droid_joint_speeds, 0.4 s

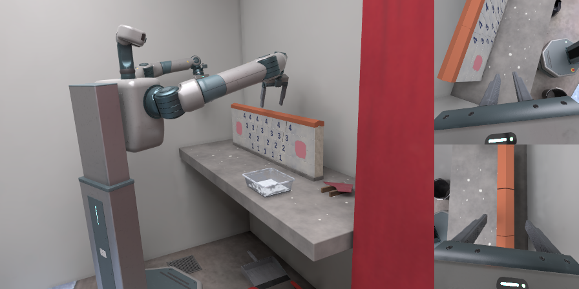R joints 107 34 -103 62 -64 74 -31, 801 -237 328, 20 33 -92, 84 -54 -1, 104. L joints 106 28 -102 51 -54 86 112, 776 211 339, -1 -41 -91, -100 1 0, 34. Torso joints 721. Base. Camera -785 -1245 592, 72 65 -25, 66 -75 -6

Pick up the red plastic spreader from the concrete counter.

[0.31, 0.44, -0.35, 0.46, -0.25, 0.02, 1.10, 0.18, -0.01, 0.00, 0.00, -0.01, 0.00, 0.00, -0.01, 0.74, 0.002, 0.000, 0.000, 0.000]
